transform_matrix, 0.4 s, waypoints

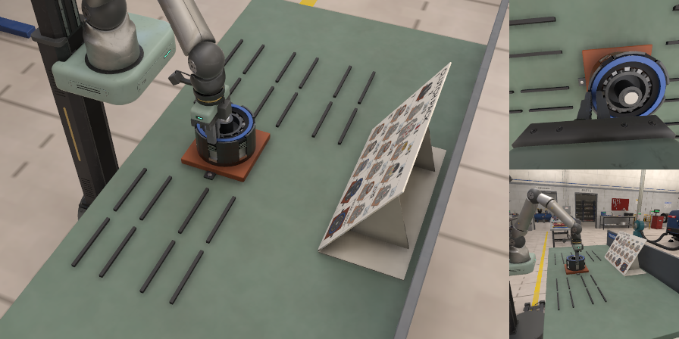R 468 -245 106, 0 1 -100, 0 100 1, 8. Base. Camera 1007 -1242 1178, -28 63 -73, 92 39 -1
matrix: -1.000 0.001 0.002 0.468 0.001 1.000 0.010 -0.245 -0.002 0.010 -1.000 0.106; gripper: 0.008
base: 0.000 0.000 0.000

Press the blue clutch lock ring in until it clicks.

matrix: -1.000 0.002 0.002 0.468 0.002 1.000 0.014 -0.245 -0.002 0.014 -1.000 0.110; gripper: 0.023
